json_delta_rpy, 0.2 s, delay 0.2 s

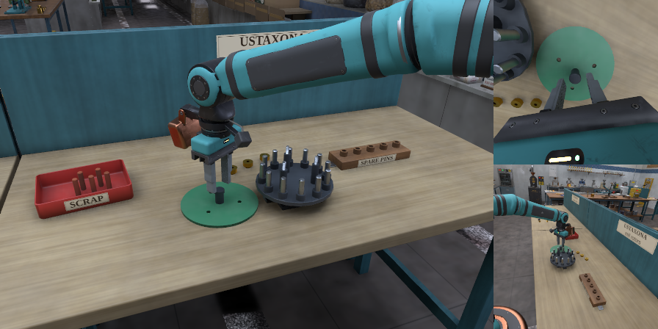R 709 16 860, 0 0 -100, -2 100 0, 40. Base. Camera 225 545 1294, 53 -70 -48, -79 -61 0

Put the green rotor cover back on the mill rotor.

{"arm": {"position": {"x": 0.3, "y": 0.3, "z": -8.3}}}
